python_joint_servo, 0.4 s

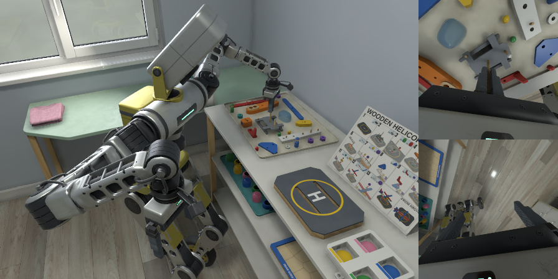R joints 132 82 -103 110 106 -115 31, 331 -399 340, 0 0 -100, 0 -100 0, 110. L joints 55 115 -85 95 103 -63 -22, 193 618 110, 0 0 -100, 1 -100 0, 7. Torso joints 391. Base. Camera 656 -763 917, -43 70 -57, 87 49 -4
right.servo_j([2.308, 1.431, -1.798, 1.913, 1.850, -2.007, 0.533])
right.gripper.move(0.110)
left.servo_j([0.958, 2.005, -1.479, 1.652, 1.803, -1.092, -0.387])
left.gripper.move(0.007)
torso.move(0.391)
base.move(0.000, 0.000, 0.000)

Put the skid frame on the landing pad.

right.servo_j([2.308, 1.433, -1.798, 1.913, 1.849, -2.007, 0.531])
left.servo_j([0.958, 2.023, -1.437, 1.675, 1.802, -1.131, -0.376])
left.gripper.move(0.000)
